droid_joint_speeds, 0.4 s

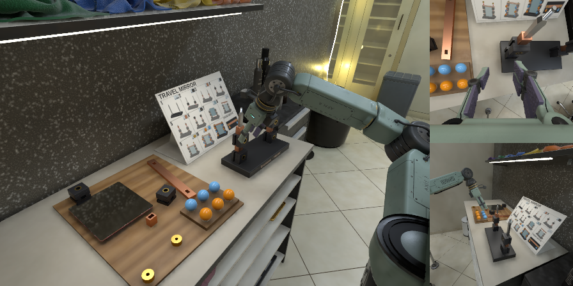R joints 89 104 -66 104 -90 89 26, 694 -303 204, 43 -21 -88, -17 -97 15, 48. Torso joints 616. Base. Camera 320 401 625, 51 -70 -50, -81 -59 1

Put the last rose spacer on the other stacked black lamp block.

[-0.08, 0.07, -0.13, 0.80, -0.43, -0.09, 0.89, 0.60, 0.002, 0.000, 0.000, 0.000]
